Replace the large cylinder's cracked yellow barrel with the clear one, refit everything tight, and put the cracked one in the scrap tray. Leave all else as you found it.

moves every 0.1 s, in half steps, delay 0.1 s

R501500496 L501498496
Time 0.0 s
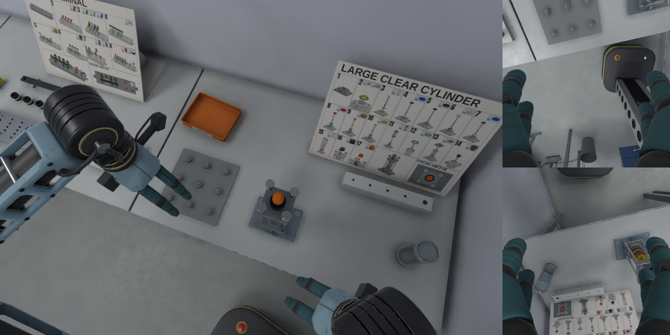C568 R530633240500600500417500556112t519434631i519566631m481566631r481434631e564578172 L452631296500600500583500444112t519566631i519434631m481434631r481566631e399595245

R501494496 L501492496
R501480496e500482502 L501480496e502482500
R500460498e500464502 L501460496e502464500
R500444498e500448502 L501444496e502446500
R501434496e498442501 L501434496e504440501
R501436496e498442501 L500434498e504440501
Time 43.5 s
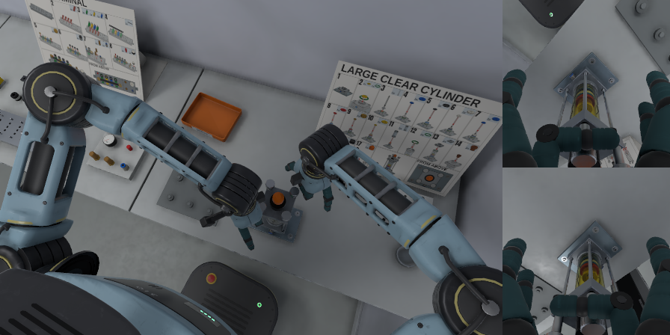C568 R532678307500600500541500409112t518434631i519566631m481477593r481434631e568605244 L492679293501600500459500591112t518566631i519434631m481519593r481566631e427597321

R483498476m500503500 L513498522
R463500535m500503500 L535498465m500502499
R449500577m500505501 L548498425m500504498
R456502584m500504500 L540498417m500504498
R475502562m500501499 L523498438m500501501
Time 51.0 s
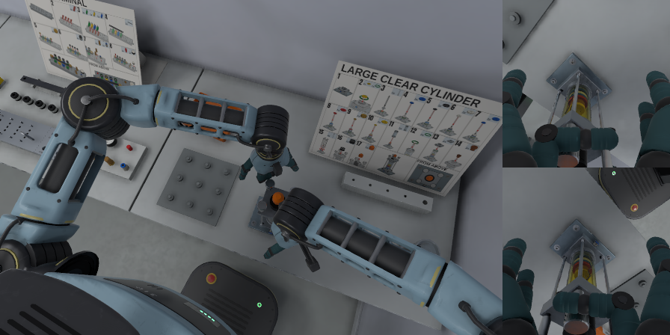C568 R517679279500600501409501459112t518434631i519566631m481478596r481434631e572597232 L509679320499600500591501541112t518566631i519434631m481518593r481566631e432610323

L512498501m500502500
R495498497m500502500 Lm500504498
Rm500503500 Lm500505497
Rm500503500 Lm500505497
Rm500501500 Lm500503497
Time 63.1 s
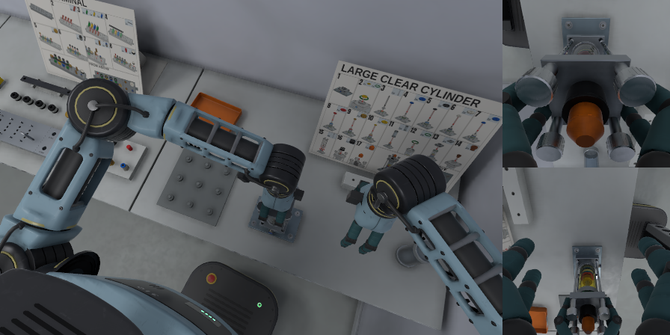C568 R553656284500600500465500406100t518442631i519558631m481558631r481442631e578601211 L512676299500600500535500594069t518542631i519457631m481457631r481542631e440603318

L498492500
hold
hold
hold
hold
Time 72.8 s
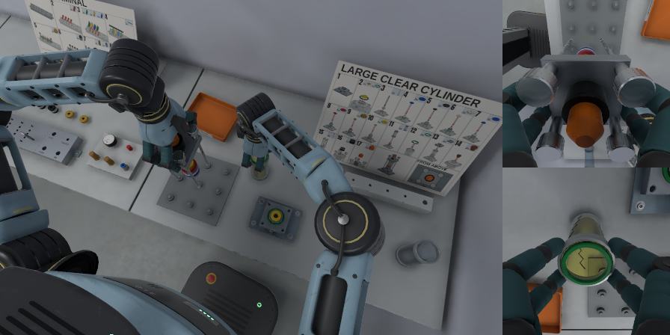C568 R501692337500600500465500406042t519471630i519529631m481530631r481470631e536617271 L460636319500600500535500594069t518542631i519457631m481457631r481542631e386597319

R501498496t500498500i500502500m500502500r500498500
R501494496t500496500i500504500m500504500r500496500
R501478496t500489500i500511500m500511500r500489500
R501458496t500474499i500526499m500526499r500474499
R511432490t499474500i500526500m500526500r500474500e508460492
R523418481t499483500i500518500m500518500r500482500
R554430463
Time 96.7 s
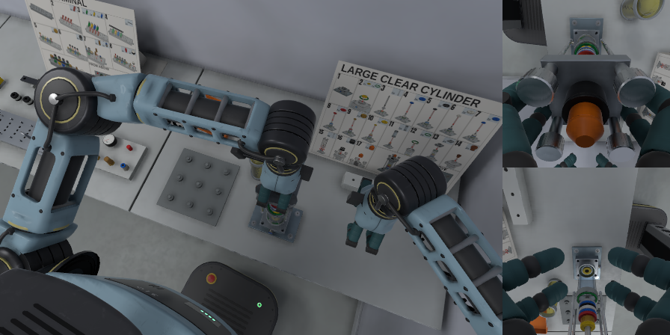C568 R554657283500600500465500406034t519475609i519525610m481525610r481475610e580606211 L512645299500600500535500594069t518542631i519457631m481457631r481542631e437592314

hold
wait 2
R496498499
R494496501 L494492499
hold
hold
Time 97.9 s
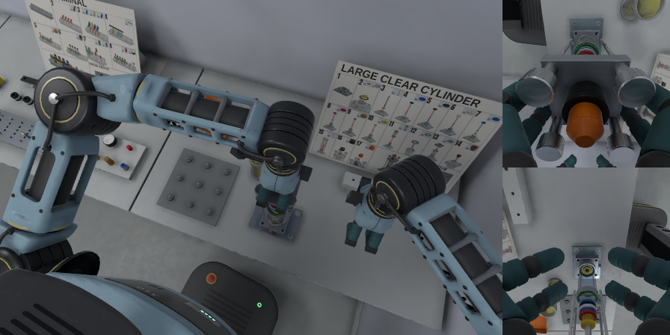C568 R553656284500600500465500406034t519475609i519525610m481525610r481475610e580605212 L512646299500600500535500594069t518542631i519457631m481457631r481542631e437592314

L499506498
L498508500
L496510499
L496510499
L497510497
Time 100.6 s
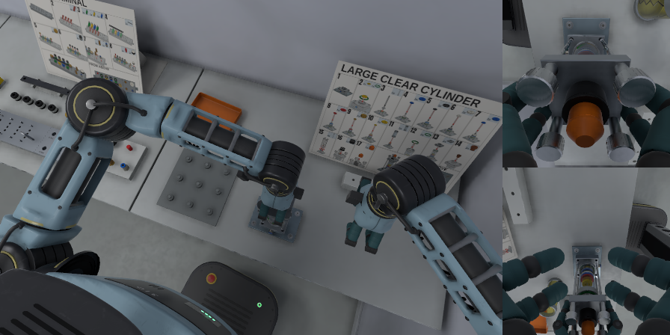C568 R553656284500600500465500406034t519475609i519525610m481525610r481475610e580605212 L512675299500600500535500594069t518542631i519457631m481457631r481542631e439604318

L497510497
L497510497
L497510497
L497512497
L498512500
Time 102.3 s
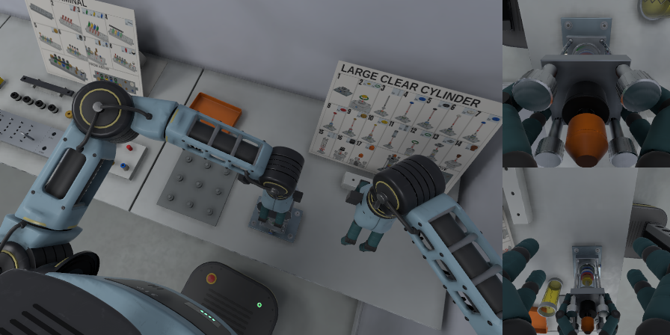C568 R553656284500600500465500406099t519442631i519557631m481557631r481443631e580605212 L512680299500600500535500594069t518542631i519457631m481457631r481542631e440606318

hold
hold
Rt500512500i500488500m500488500r500512500 L497502497t500483498i500527496m500527496r500474496
R497496497i500488500m500488500r500512500 Lt501500500i500500499m500501500r500501500
Rt500511500i500489500m500489500r500511500 L497500497t500502500i500498500m500498500r500502500
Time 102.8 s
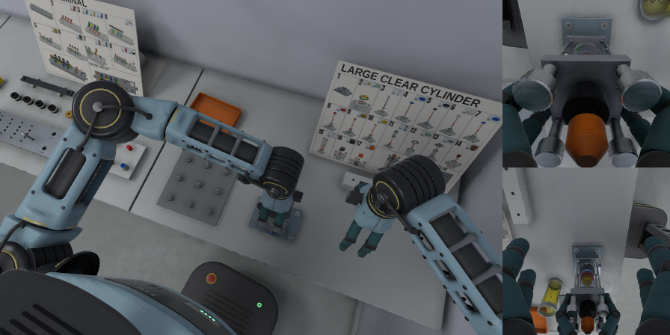C568 R553656284500600500465500406104t519441632i519561632m481561632r481439632e580605212 L512680299500600500535500594070t518543630i519457631m481457631r481543631e440606318

Rt500510499i500490499m500490499r500510499 L494498501t500503500i500496500m500496500r500503500
R490506498500506500500t500511500i500489500m500489500r500511500 L476498507t500510500i500490500m500490500r500509500
R480516497500516500500t500511500i500489500m500489500r500511500 L453496516t500516500i500486500m500484500r500516500
R464528496500528500500t500512500i500488500m500489500r500511500 L424492527t500513500i500489500m500489500r500512500e431482525
R452534495500536500500t500511500i500489500m500489500r500511500 L404488535t500505500i500494500r500506500
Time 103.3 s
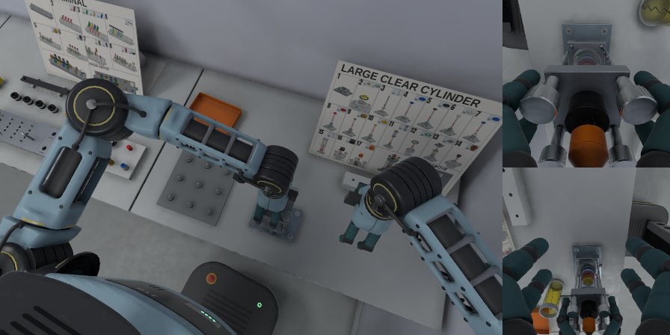C568 R552658283500600500460500408071t519457631i519544631m481545631r481455631e580605212 L508679300500600500535500594095t518557631i519445631m481445632r481556632e438606320

R444540493500542500500t500512500i500489500m500489500r500511500 L399486538500504500500
R442542493500546500500t500512500i500488500m500489500r500511500 L407486536500508502500r500499500
R442544493500548500500t500510500i500488500m500488500r500512500 L437490533500518502500
R444544493500548502500t500506500i500493500m500489500r500511500 L469494528500530502500
R445544491500548502500t500503500i500494500m500494500r500506500 L496498526500540502500
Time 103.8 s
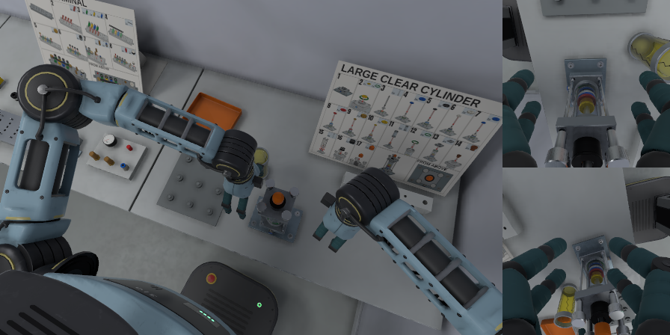C568 R541666282501600500435500424037t519475631i519528631m481529632r481471632e579606215 L491677308501600500541499591101t518559631i519442631m481442631r481558632e420603324

R445544491500548502500t500503499i500496499m500496499r500504499 L511500523500546502500
R445544491502546500500t500501500i500497500 L517502523500550500500
R445542491502544500500m500499500r500501500e489496537 L519502523500550500500
R452534493500538500500i500499500 L519502523502552499500
R463526493500530502500 L519500523502550499500
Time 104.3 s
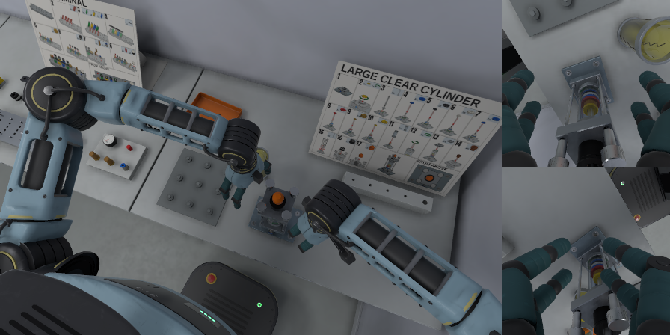C568 R530675281500600500414500449030t519477631i519523631m481523631r481477631e578606222 L494678313500600499568501573101t518559631i519442631m481442631r481558632e420605325

R478514497500518502500 L520500521502550499500
L518500521500548500500
L515500516500542500500
L511500513500532500500
L506500508500520498500
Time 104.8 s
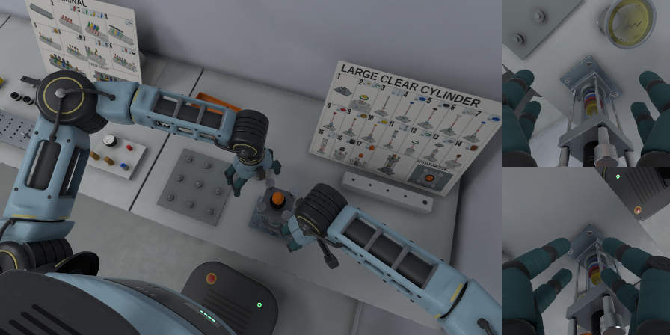C568 R527678281500600500409500459030t519477631i519523631m481524631r481476631e577606225 L498678317500600499589500545101t518559631i519442631m481442631r481558632e423608325

hold
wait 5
R498500500
L500500500
hold
hold
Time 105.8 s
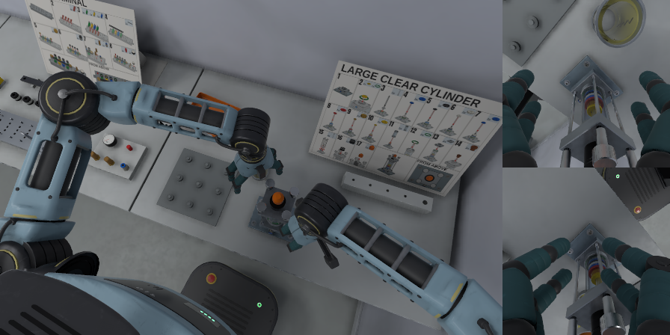C568 R527678281499600500409499459030t519477631i519523631m481524631r481476631e577606225 L499678318501600500591500541101t518559631i519442631m481442631r481558632e424608325

R499500498
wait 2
Lt500507500i500498501m500510501r500503501
Lm500519502
Li500498501m500519502r500503500
Li500496500m500519501r500506499
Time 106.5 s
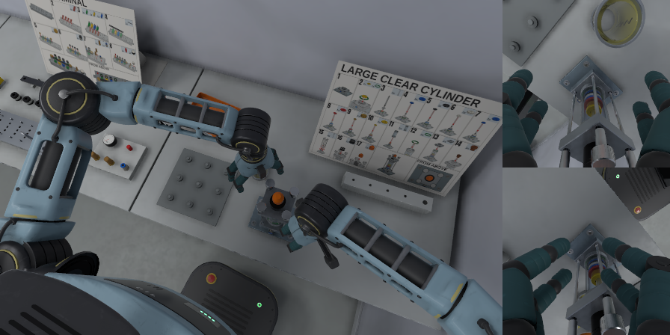C568 R527678281499600500409499459030t519477631i519523631m481524631r481476631e577606225 L499678318501600500591500541109t518565631i519440632m481453633r481560632e424609325

Li500495499m500519499
Li500495499m500519498
Lm500519497
Lm500518496
Lm500518494
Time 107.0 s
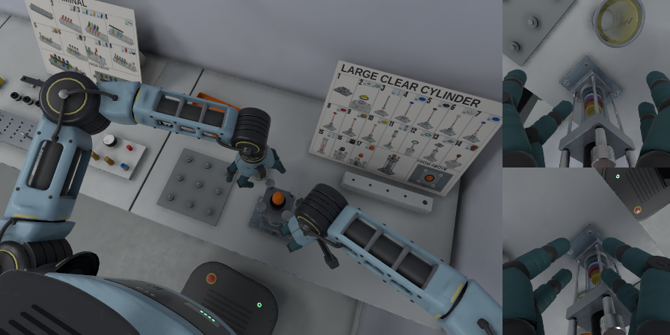C568 R527678281499600500409499459030t519477631i519523631m481524631r481476631e577606225 L499678318501600500591500541112t518566631i519434631m481480631r481566631e424609325

Lm500517493
Lm500516492
Lm500516491
Lm500515490
Lm500514489
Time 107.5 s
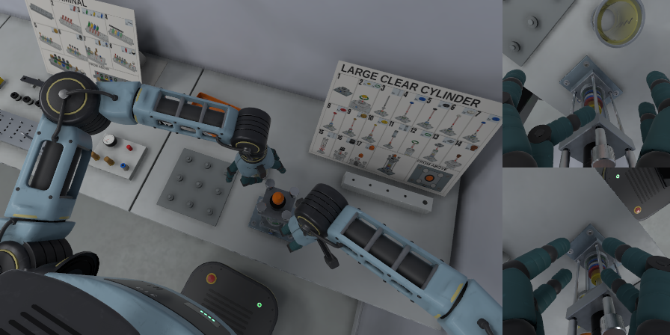C568 R527678281499600500409499459030t519477631i519523631m481524631r481476631e577606225 L499678318501600500591500541112t518566631i519434631m481504621r481566631e424609325

Rt500482500i500515500m500490500r500485500 Lm500510490
Rt500467500i500519501m500482494r500481501 Lm500507492
Rt500474501i500519501m500483494r500481501 Lm500504493
Rt500483500i500514500m500483493r500486500 Lm500503493
Rt500488499i500510500m500484491r500489500 Lm500502494
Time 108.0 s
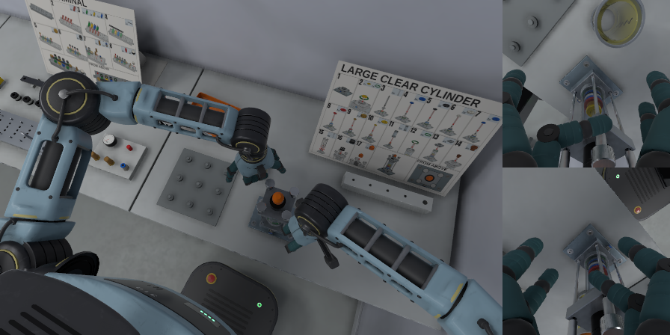C568 R527678281499600500409499459079t519447632i519542632m481506626r481457632e577606225 L499678318501600500591500541112t518566631i519434631m481518607r481566631e424609325

Rt500488499i500508500m500485491r500491500 Lm500502494
Rt500490499i500507501m500485490r500493501 Lm500501494
Ri500506500m500487489r500494500 Lm500501494
Ri500506500m500490490r500494500 Lm500501494
Ri500506500m500494492r500493500 Lm500501494
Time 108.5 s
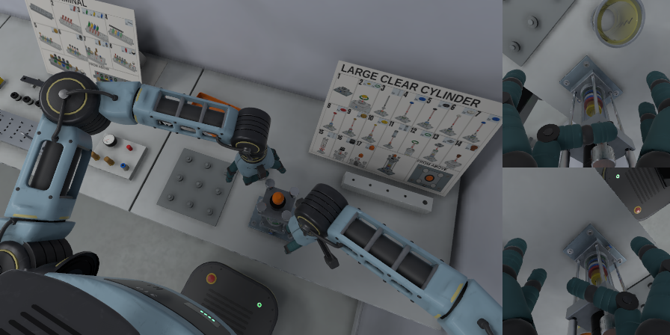C568 R527678281499600500409499459102t518434631i519553632m481485612r481446633e577606225 L499678318501600500591500541112t518566631i519434631m481520598r481566631e424609325

Ri500506500m500496493r500494500 Lm500500495
Ri500506500m500498494r500493499
Ri500506500m500498494r500493499
Ri500506499m500499494r500494499
R500498502i500506499m500499494r500496499 L497498495
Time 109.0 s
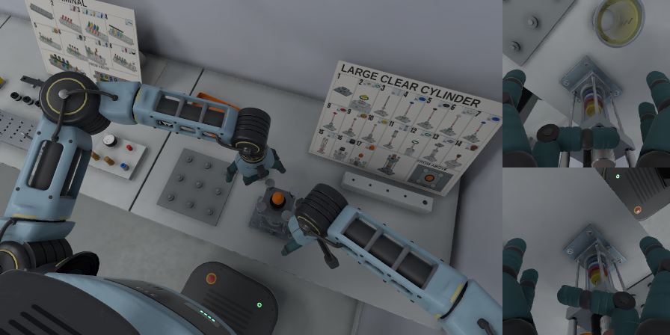C568 R527678281499600500409499459111t518434631i519561632m481481604r481437632e577606225 L499678318501600500591500541112t518566631i519434631m481520594r481566631e424609325

R505500515i500504499m500499494 L492498482
R505500530m500499494 L489498469
R497500532m500499495 L498500465
R477498521m500500496 L518500475
R440498494m500500497 L557500503
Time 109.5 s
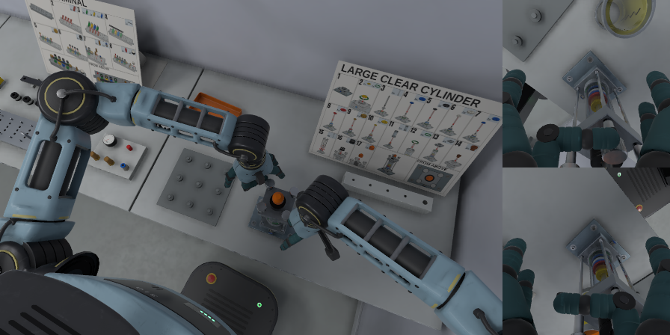C568 R527678284499600499409499458112t518434631i519566631m481479594r481434631e576606228 L499678314500600500591500542112t518566631i519434631m481519593r481566631e424608325

R407498474m500501497 L589500523m500501500
R409498467m500503500 L585500532m500504499
R442498468m500505503 L557500528m500507497
R497498485m500507506 L500500510m500507497
R545498502m500507508 L453498491m500507495e467482509
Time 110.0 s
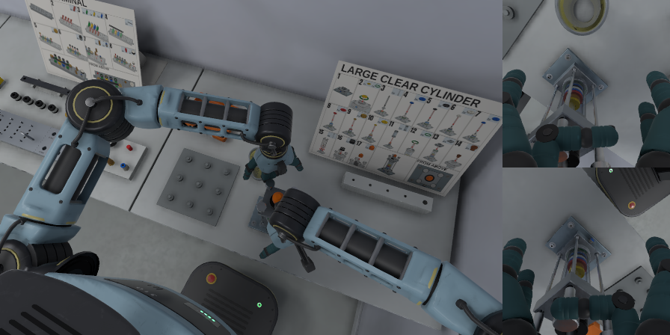C568 R515678279499600502409499459112t518434631i519566631m481480591r481434631e574604232 L510678320501600498591500541112t518566631i519434631m481520595r481566631e434611323

R573500523m500506508 L423500470m500505494
R575500538m500500502e509506479 L420500457m500499498
R545500537m500496498 L450500458m500496501
R504500528m500495496 L492500472m500495503
R449500498m500494494 L547500501m500496503
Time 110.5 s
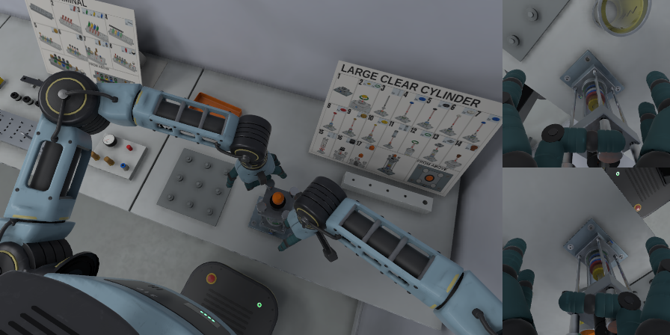C568 R527678284499600500409499458112t518434631i519566631m481484597r481434631e576606228 L499678314501600500591499541112t518566631i519434631m481523591r481566631e424608325

R413498478m500493493 L587500522m500494505
R416498466m500493492 L587500533m500494506
R441498470 L557500528m500498505
R497496485m500503500 L500502508m500504502
R543496500m500507503 L451502491m500507499
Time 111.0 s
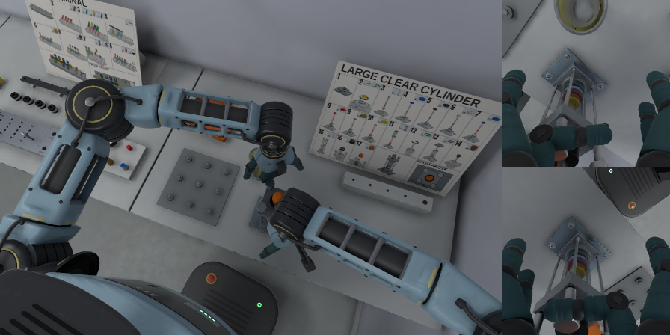C568 R516679279499600501409499459112t518434631i519566631m481474589r481434631e574604233 L511678320501600497591500541112t518566631i519434631m481514598r481566631e434611322

R571498523m500507502 L422500472m500507498
R573500540m500506505 L420500457m500506494
R544500539m500501503 L450500460m500502496
R504500528m500499502 L492500472m500499497
R449498498m500497501e481484537 L547500501500500502500m500496498
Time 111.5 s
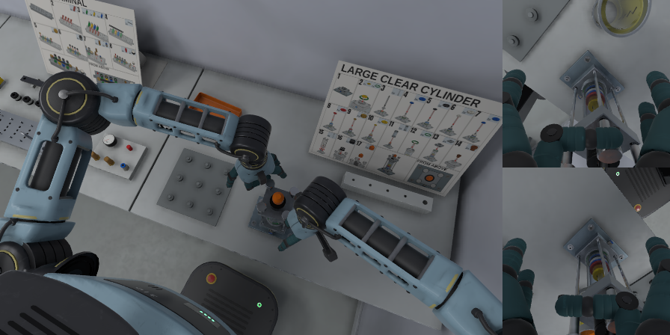C568 R527679284499600499409499458112t518434631i519566631m481482594r481434631e577606228 L499678314501600500591499542112t518566631i519434631m481523593r481566631e424608325

R411498477m500495499e472476551 L587498522m500494500
R414498466m500495498 L585500532m500495499
R442498468 L557498528m500500498
R495496485m500504503 L500500508m500506495
R543498502m500507502 L453498491m500507499
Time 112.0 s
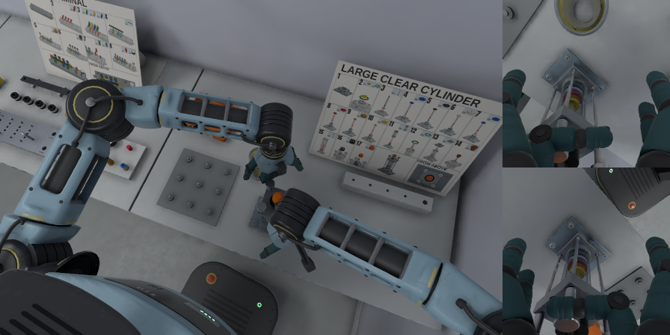C568 R516679279499600501409499459112t518434631i519566631m481475592r481434631e574604233 L511679320501600498591500541112t518566631i519434631m481515594r481566631e434611323

R571498523m500507501 L423498470m500507499
R575500540m500504501 L420500457m500505500
R544500539m500501500 L450500458m500501500
R504502528m500498500 L492500473m500499501
R449500498m500497500 L549500503m500497501
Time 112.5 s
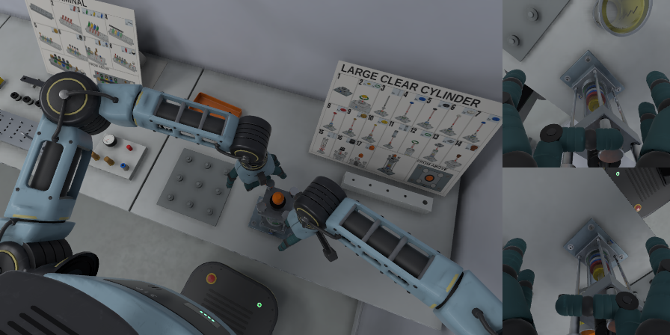C568 R527679284499600500409499458112t518434631i519566631m481482594r481434631e576606228 L499678314501600501591499542112t518566631i519434631m481522593r481566631e424608325

R411500477m500494498 L587500522m500496502
R414500466m500494498 L587500533m500496502
R442498468m500498501e484482525 L557500528
R495496485m500505505 L502500509m500504498e507494496
R543498500m500507503 L453500491m500507496
